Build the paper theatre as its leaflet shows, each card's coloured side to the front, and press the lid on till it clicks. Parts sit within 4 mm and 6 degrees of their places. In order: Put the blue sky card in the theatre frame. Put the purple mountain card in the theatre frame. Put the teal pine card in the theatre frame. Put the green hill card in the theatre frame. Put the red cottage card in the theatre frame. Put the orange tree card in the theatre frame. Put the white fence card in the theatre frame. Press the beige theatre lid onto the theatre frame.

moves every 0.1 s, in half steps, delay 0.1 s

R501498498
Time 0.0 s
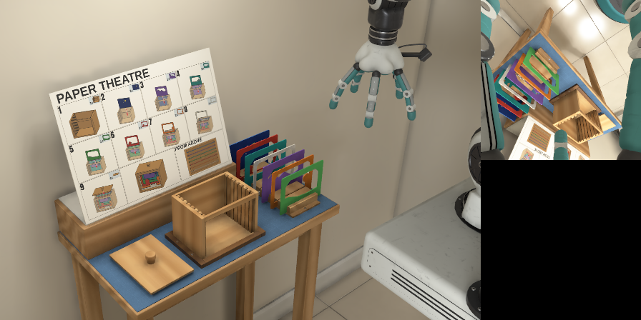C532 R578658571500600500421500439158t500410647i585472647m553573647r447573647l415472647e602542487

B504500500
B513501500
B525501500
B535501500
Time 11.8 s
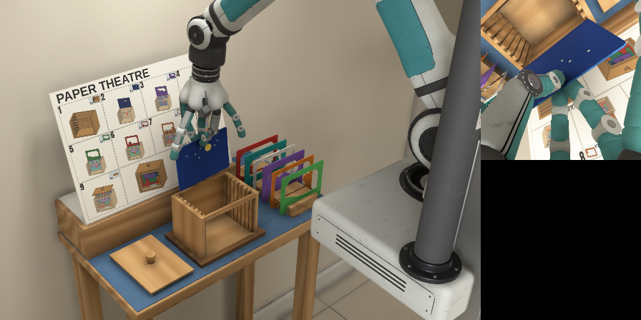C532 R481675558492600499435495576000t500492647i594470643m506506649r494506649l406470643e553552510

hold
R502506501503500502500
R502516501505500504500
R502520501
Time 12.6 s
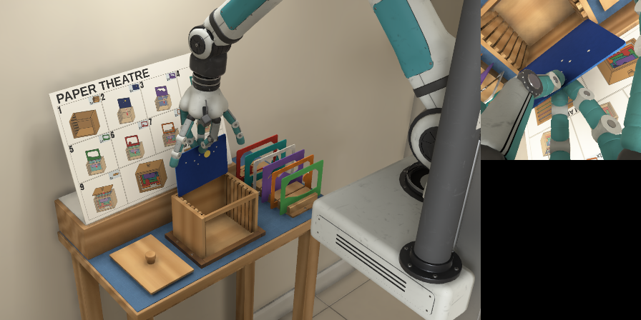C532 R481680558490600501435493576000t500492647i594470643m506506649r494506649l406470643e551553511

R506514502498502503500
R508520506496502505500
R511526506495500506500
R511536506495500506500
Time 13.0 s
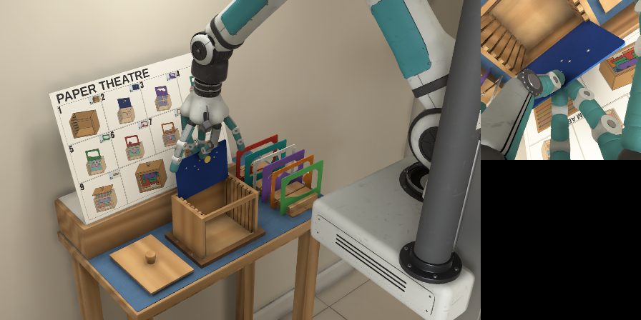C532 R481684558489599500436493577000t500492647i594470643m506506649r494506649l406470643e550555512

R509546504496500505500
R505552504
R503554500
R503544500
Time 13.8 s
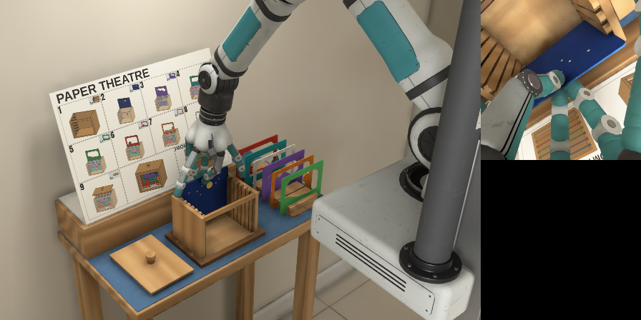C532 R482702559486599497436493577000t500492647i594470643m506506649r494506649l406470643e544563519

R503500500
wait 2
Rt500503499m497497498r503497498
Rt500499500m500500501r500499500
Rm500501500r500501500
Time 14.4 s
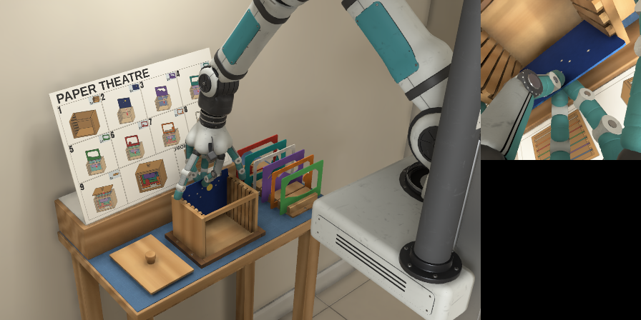C532 R482703559486599497436493577001t500492647i594470643m506506648r494506648l406470643e543563520

Rm500501499r500501499
Rt500500499m501501499r500501499
Rt500499499m501501499r499501499
Rt500495499i501500499m503504499r497504499l499500499
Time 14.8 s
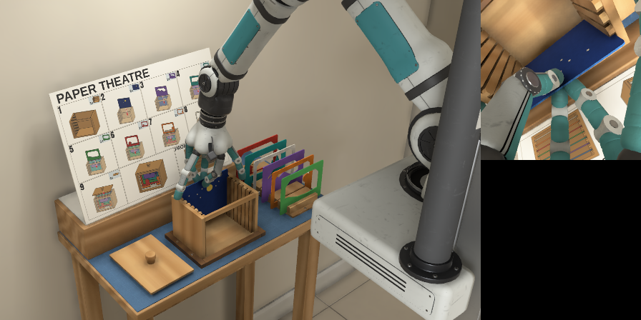C532 R482703559486599497436493577005t500491647i594470643m507508648r493508648l406470643e543563520

Rt500493500i510497494m502505499r497505499l490497494
Rt500495500i512496492r498504499l488496492
Rt500498500i512496492m500502500r500502500l488496492
Ri510497492l490497492
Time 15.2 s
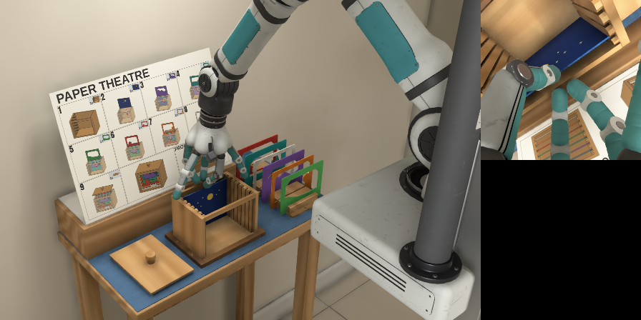C532 R482703559486599497436493577014t500485647i601468639m509512647r490511647l399468639e543563520

Ri507497494r501500500l493497494
R506488502i506498495l494498495
R514470508m500500499
R535462524500500497500
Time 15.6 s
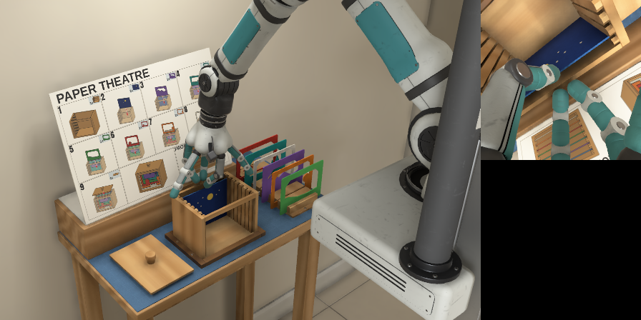C532 R482703559486599497436493577015t500485647i611464631m509512647r491512647l389464631e543563519

R565470544501500496500
R584482561502500494500
R592492564500500493500
R591498566500500493500
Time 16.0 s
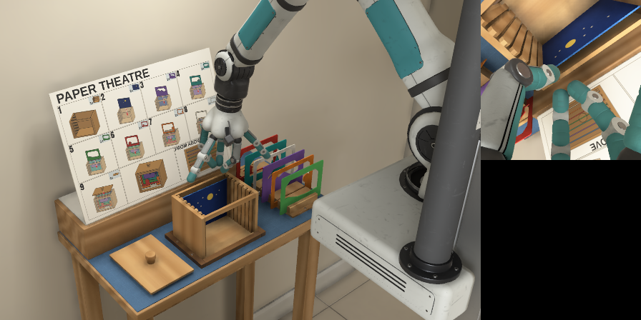C532 R494697568488599498436494577015t500485647i613463629m509512646r491512647l387463629e551559521

R591500566503500492500
R592500567503500492500
R594500565502500494500
R590508563500500493500
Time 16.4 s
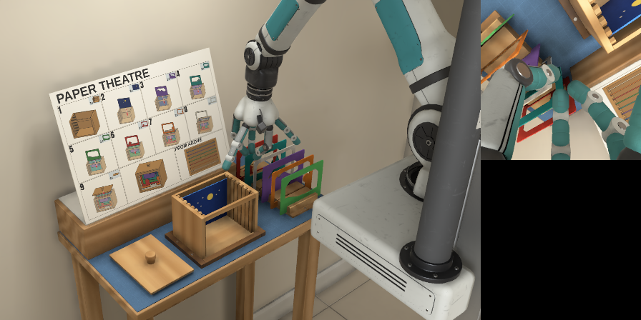C532 R513697582493600499436496576015t500485647i613463629m509512646r491512647l387463629e558559527

R584522561502500491500
R565538546
R535550524501500496500
R512550507501500496500
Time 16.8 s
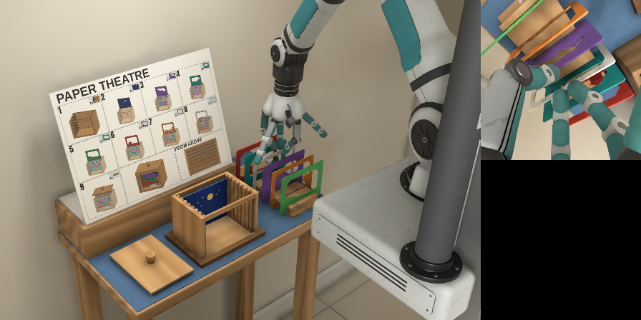C532 R530701595497600499435499576015t500485647i613463629m509512646r491512647l387464629e563562535

R503542500502500497500
R500526497
hold
R501500498
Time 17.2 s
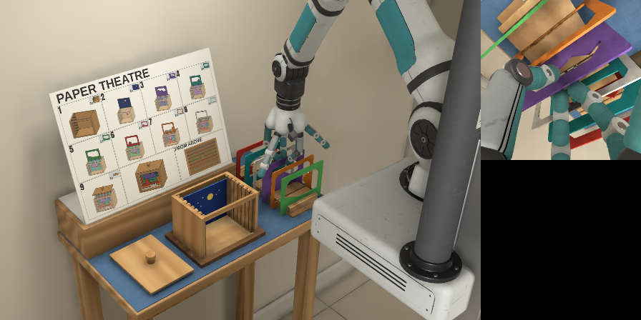C532 R532711596499600499435500576015t500485647i613463629m509512646r491512647l387463629e561567540

hold
hold
Rt500503500m498498500r502497500
Rt500505500m497497500r503496500
Rt500505500m497497500r503495500
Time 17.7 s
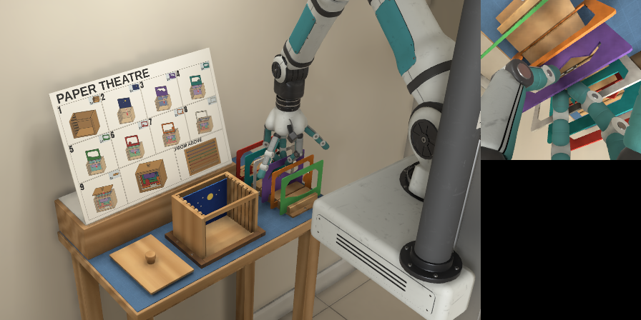C532 R532711596499600500435500576012t500486647i613463629m508511646r492511647l387464629e561568540

Rt500505500m497496500r504495499
Rt500505500m497496500r505494501
Rt500505500m497496500r505494501
R503492500t500500499m495495502r503497501
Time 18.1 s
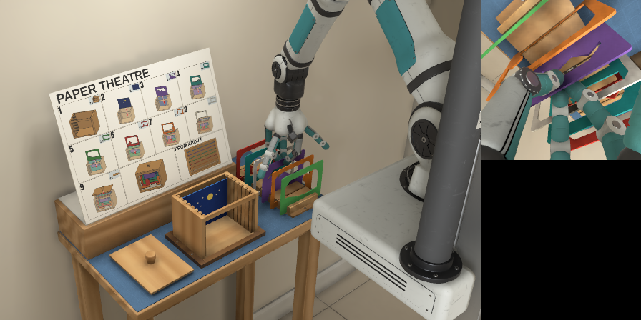C532 R532711596499600500435500576003t500492647i613463629m507508648r494507649l387464629e561568540

R503484500t500503498m496496499r504495496
R503474500t500507495i495501504m495495494r506493493l505501504
R501468498i494502505l506502505
R501456498i494502505r507493496l506502505
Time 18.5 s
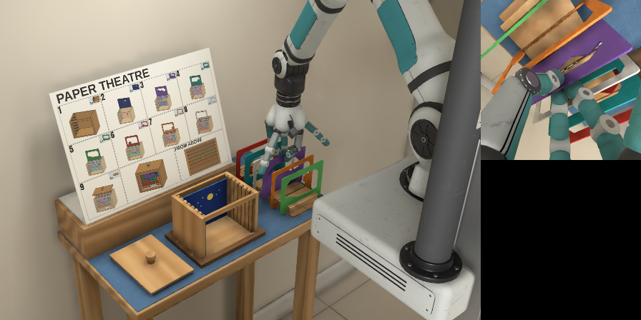C532 R532707596499600500435500576001t500492647i611464631m507506648r494506649l389464631e562566539

R501438498t500506497i494502505l506502505
R502416501i494502505l506502505
R503402500i494502504l506502504
R498400493501500498500i494502504l506502504
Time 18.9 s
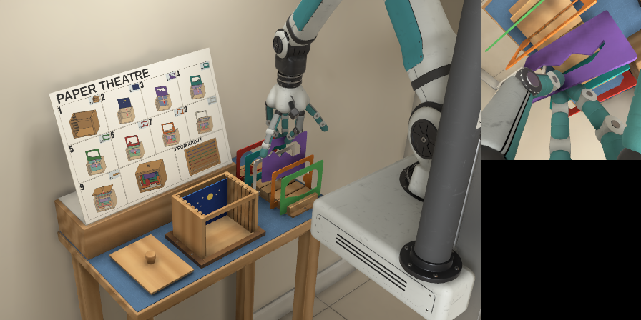C532 R532693596499600500435499576001t500492646i604466637m507507647r495506650l396466637e565559532

R485404484i494502504l506502504
R464422468501500498500i494502504r506492495l506502504
R442450451503500500500
R427476438504500498500i496501502l504501502
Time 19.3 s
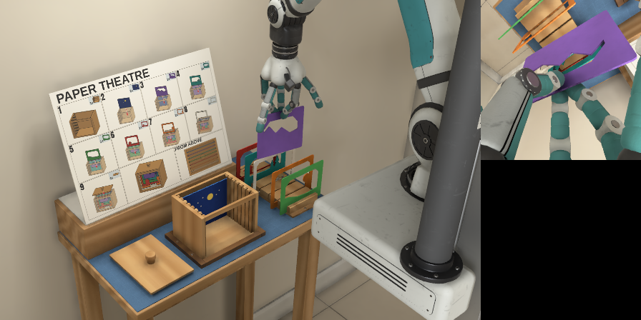C532 R526674591500600502435499576001t500492646i597469641m507507647r494505650l403469641e569551521

R423492432504500498500
R423498432503500500500
R423498432503500500500
R423500432504500501500
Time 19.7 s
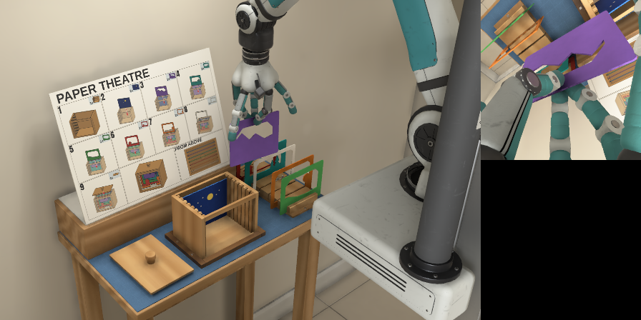C532 R509673577502600505435497576001t500492646i593469643m507507647r494505650l407469643e564549514

R423500432
R425502434502500501500
R425502436503500500500
R436506445
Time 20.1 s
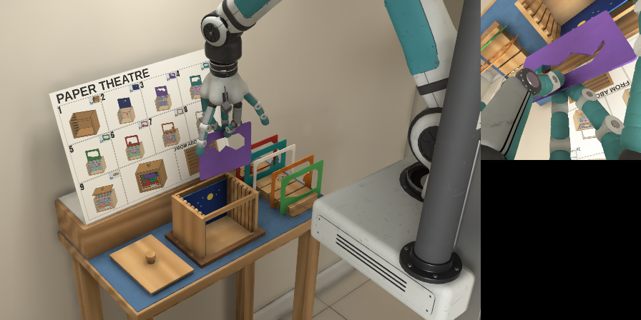C532 R492673563502600508436495576001t500492646i593469643m507507647r494505650l407469643e557549509

R457510460502498501500
R477508478
hold
R501498498499500502500
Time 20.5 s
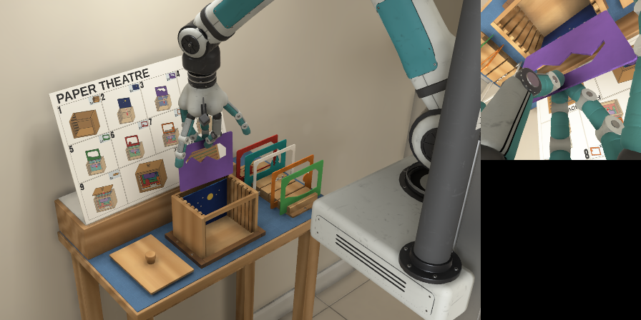C532 R484675555502600509435495576001t500492646i593469643m507507647r494505650l407469643e552551506

hold
R503498500t500505498r507491495
R503500500503500500500
R501504498506496499500
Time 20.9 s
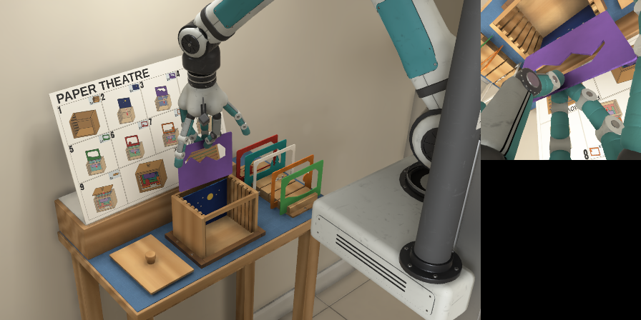C532 R483675555502600509435494576001t500492647i593469643m507507647r494505650l407469643e552551506

R501508498510494497500
R503508500512496497500
R503508500511496498500
R501508498511494498500
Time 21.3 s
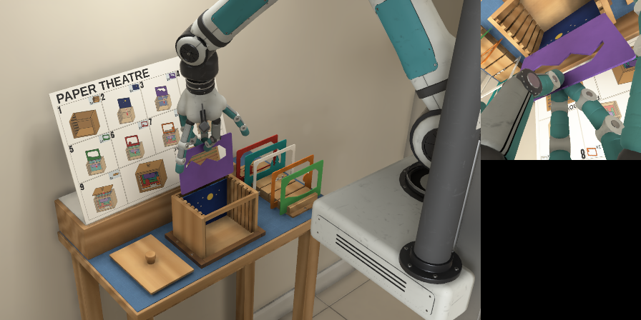C532 R483677555503599516433490573001t500492647i593469643m507507647r494505650l407469643e551552505

R501510498508496499500
R503512500504498498500
R501514498
R500514497
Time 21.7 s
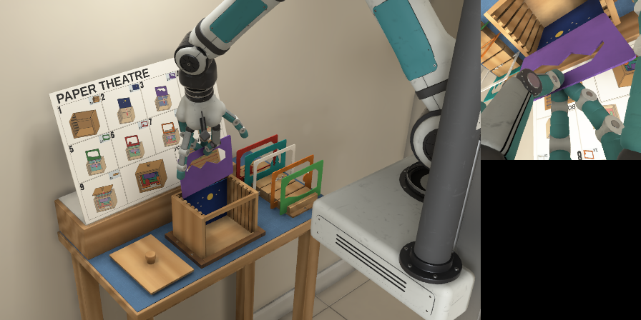C532 R483680555504598521431488571001t500492647i593469643m507507647r494505650l407469643e549552505

R501514496
R504514498498500503500
R508518503496500505500
R510522507495500506500
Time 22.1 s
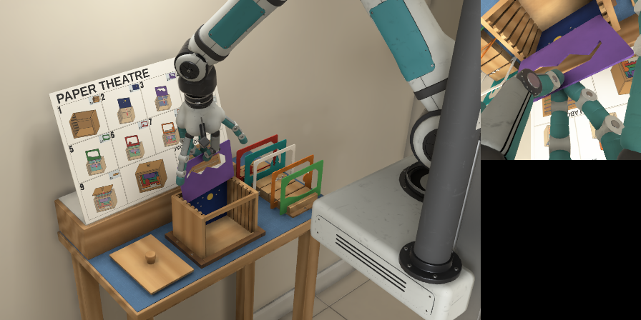C532 R483684555503598520431488571001t500491647i593469643m507507647r494505650l407469643e547554505

R512530507495500506500
R511542506495500506500
R509554504
R506564502
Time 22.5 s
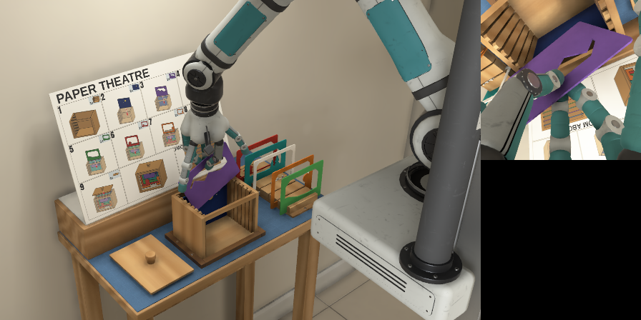C532 R484691556499599516431487571000t500492647i593469643m507506647r495504650l407469643e546555508

R504560501r506496496
R503546500t500505497i501500500m495498498r506497497l499500500
R503546500m495496497
R502550501
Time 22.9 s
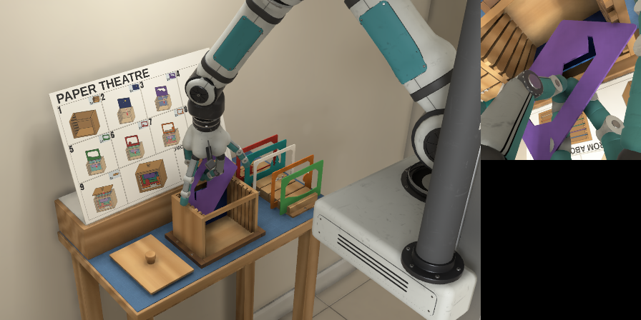C532 R485699556499599516431488571000t500498643i594469643m507507647r496506650l406469643e542560512

R498548503i499500500l501500500
R494546508
hold
hold
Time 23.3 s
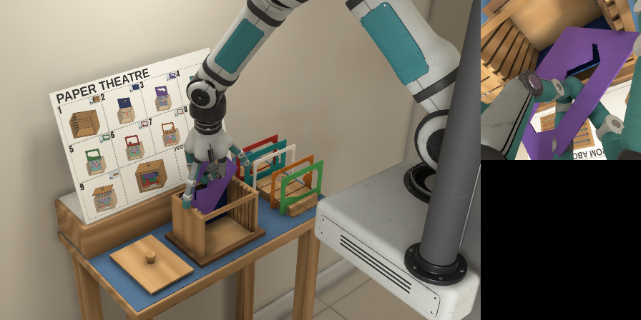C532 R486700555500599516431488571000t500502639i593469643m508506647r497511651l407469643e541561512

hold
R492532507
R492522504
R492512504
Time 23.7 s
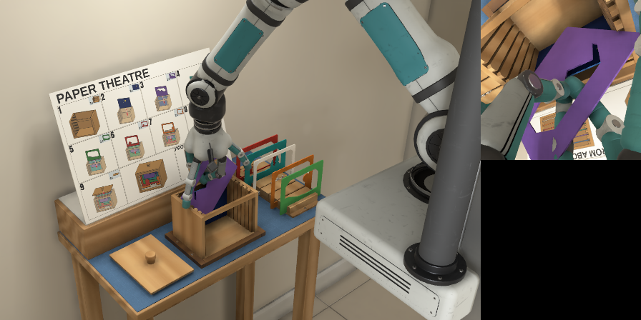C532 R486700555500599515431489571000t500502639i593469643m508506647r497511651l407469643e541561512

R492502501
R493496500
R494494498
R496494499t500500501r505492496
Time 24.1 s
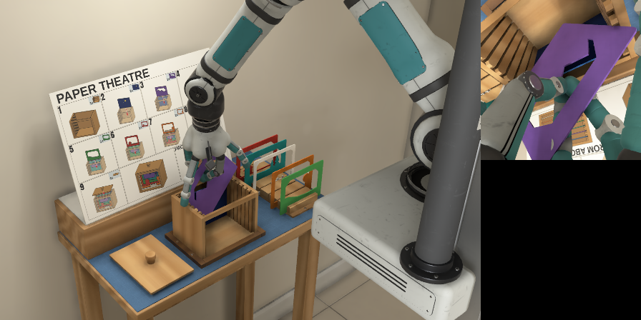C532 R485699556500599516431488571000t500499643i593469643m508504646r496508651l407469643e542560511

R498492499r505491495
Rt500501500
hold
hold
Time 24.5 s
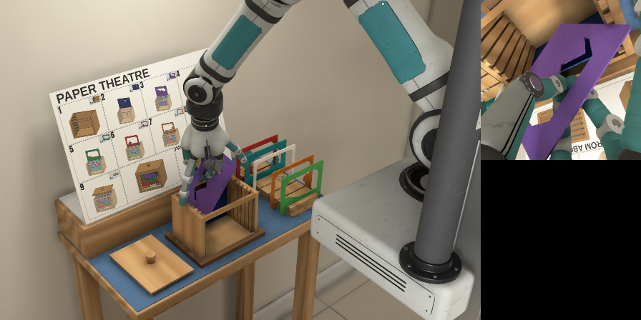C532 R484698555499599516431488571000t500497644i593469643m509505647r497505650l407469643e542559511

R501498498501500498500m494497497
R501498498501500496500t500498500i505499497m495499498r502497497l495499497
R501498498499500492500t500491501i512497493m499504499r498503497l488496493
R503498500498500486500t500487502i517495488m501507499r495507497l483495488
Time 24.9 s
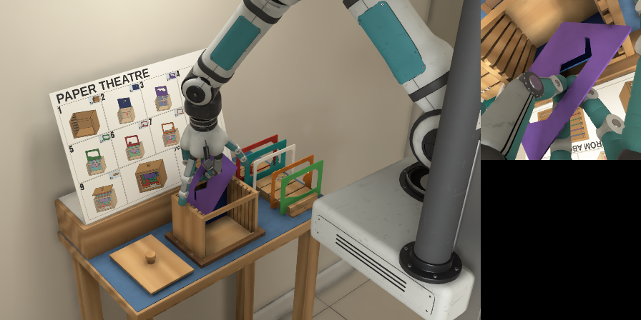C532 R484698555502599517431489571000t500497644i595469642m510505647r496506650l404469642e542559510

R501498498498500483500i515495489m501507500r494509500l486495489
R501498498499500482500m501506500r496506499l491497492
R501498498502498481500m500503501
R501498496504498481500
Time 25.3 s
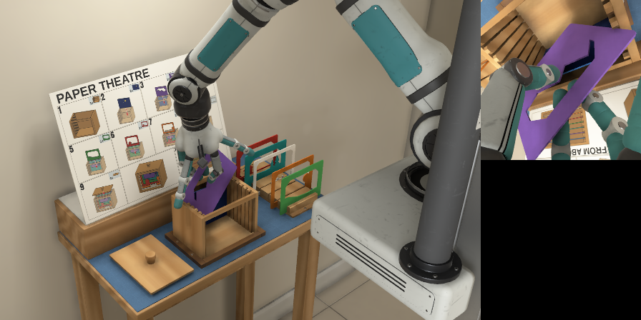C532 R484698555514598515430499571015t500485646i613464630m510512646r491513647l388464630e538562511

R497494490507498480500
R496492489513498480500
R491490488517498480500
R490488487520496480500
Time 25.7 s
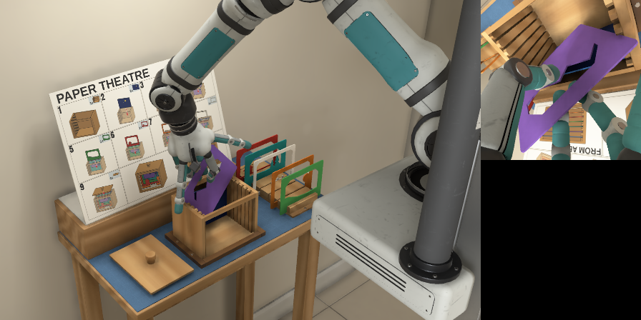C532 R483697553528593523429504570016t500484646i613463629m510513647r491513647l387463629e533566509

R490488487519496482500
R494490488518496483500
R494492491515498486500
R496494495512498491500
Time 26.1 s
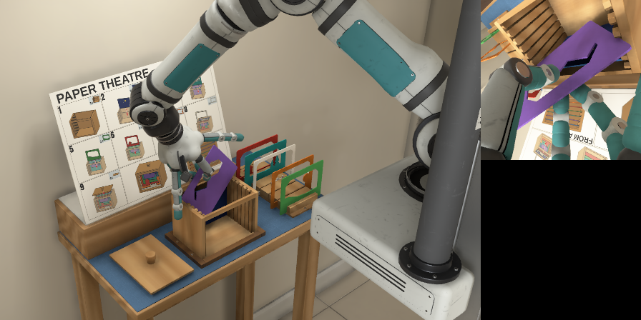C532 R481694551539585535428504569016t500484646i613463629m510513647r491513647l387463629e528570505

R500496497506498495500
hold
hold
Rt500501500m498498499r501498500
R504500501t500504500m496495499r503496500
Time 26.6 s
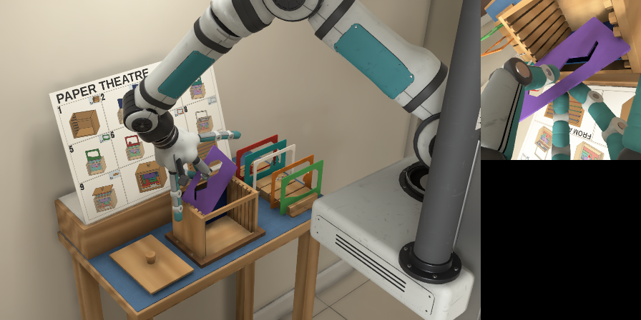C532 R480694551541582539427504568016t500484646i613463629m510513647r491513647l387463629e525572503

Rm497496500r503496500
Rt500505500m497496500r503496500
Rt500505500m497496500r503495500
Rt500505500m496495500r504495499
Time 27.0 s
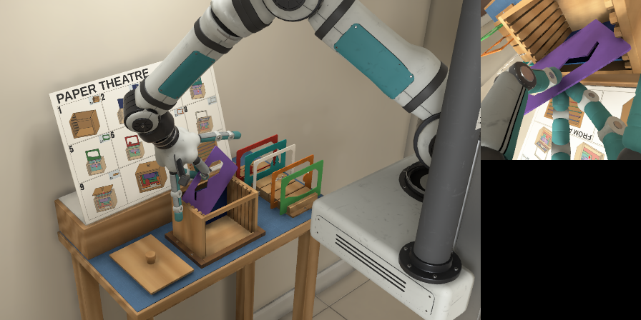C532 R481694551541582539427504568008t500488646i613463629m507509647r493510647l387463629e525572503

Rt500505500m495494502r505494501
Rt500501499m496496500
R503494500t500504497i498500502m496496495r505496496l503501503
R504488501t500505496i495502505m495495492r505495493l506502505
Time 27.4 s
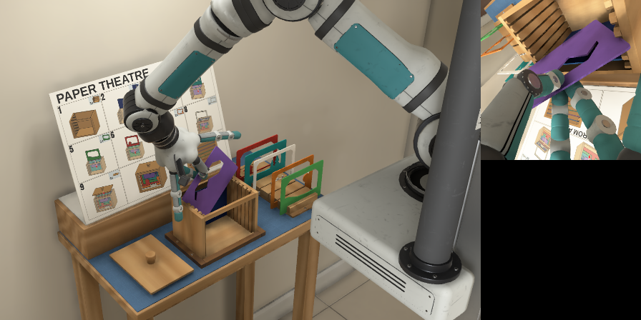C532 R481694551541582539427504568003t500492647i613463629m507507652r493507651l387463629e525572503

R504482501499502502500t500508496i493502506m494494492r506494493
R504476501496502505500i493502506m494495494l506502505
R505468504494502508500t500506498i494502505r506494496l506502505
R506462505490502513500i495502504m494494496l506502505
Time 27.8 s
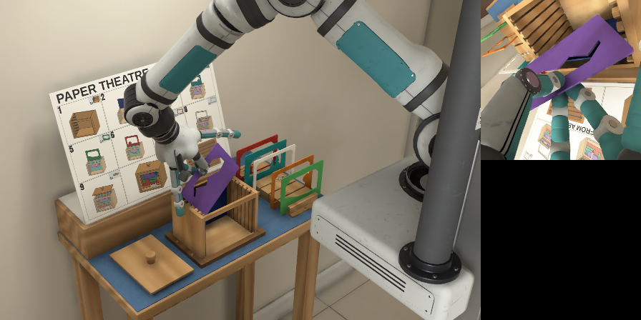C532 R481691551540583538428504569001t500493646i607465635m506507648r494507648l393465634e527570503

R507460508487504520500i497501502l506502504
R508462509485506524500l506502504
R510464510484506525500i498501501m494493495l506502504
R508468509482504524500t500504497i497501502l506502504
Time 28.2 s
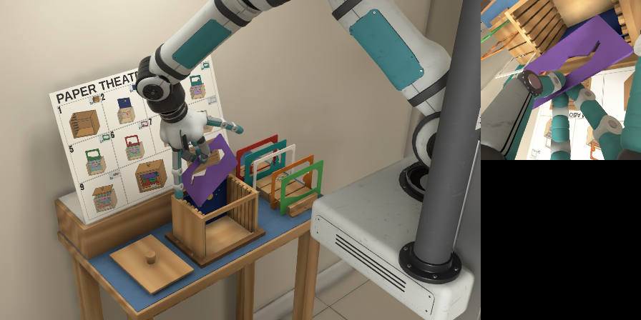C532 R481683553530591529429500571001t500494646i602467638m506507649r494507648l400467639e536561504

R511472508481504526500i496501503
R511476508482506527500i496501503r506493495l502501501
R510480510485506524500i498501501
R508486509486504519500i500500499l501500500
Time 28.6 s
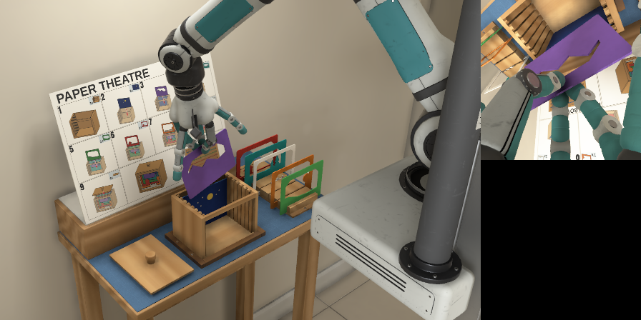C532 R482678554513598516432497573001t500493646i599468641m506507648r494507648l406469643e546554505

R508492506488502516500t500505498i501500499
R508498503490502513500i498501501
R506498502494502511500i496501502
R504498501497502508500
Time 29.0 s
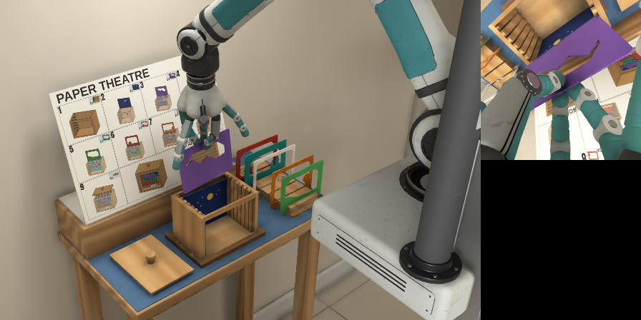C532 R483676555501600507434495575001t500493646i598468641m506507648r494507648l407469643e551552507

R504500501t500505497
hold
hold
hold
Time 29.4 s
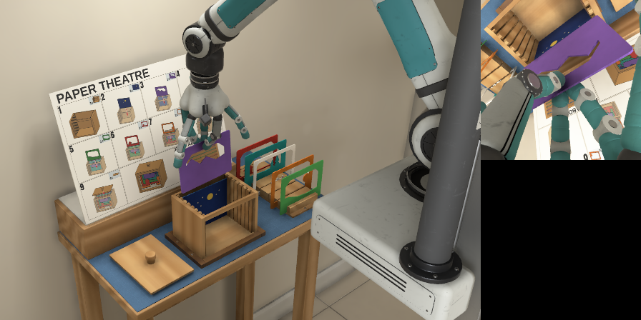C532 R483677555498600506435494576001t500493646i594469643m506507648r494507648l407469643e552551507

R506506499504500501500
R506516499507500500500
R504518498506502499500
R502518497
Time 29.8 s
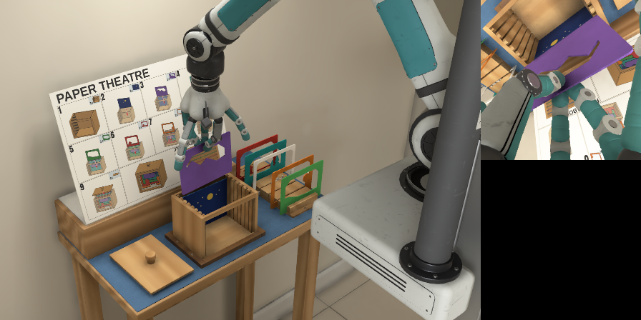C532 R484678556498600508435492576001t500493646i594469643m506507648r494507648l407469643e552552507

R501514496
R500512497
R501514498500498503500
R504516501498498503500
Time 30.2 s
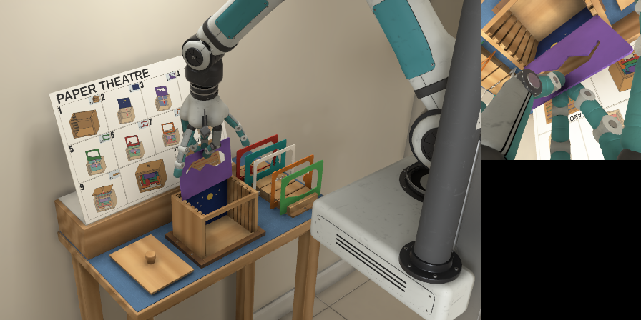C532 R483682555498600509436492576001t500493646i594469643m506507648r494507648l407469643e550553508

R509518504496500505500
R510518507495502506500
R509510504496500505500
R506502502
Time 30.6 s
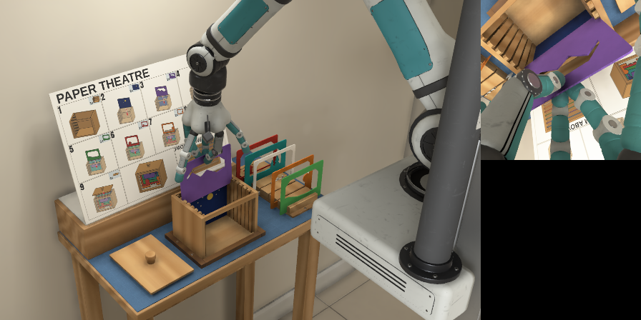C532 R484686556495600507436492576001t500493646i594469643m506507648r494507648l407469643e549554510

hold
hold
R504512501499500502500
R504530501498500503500
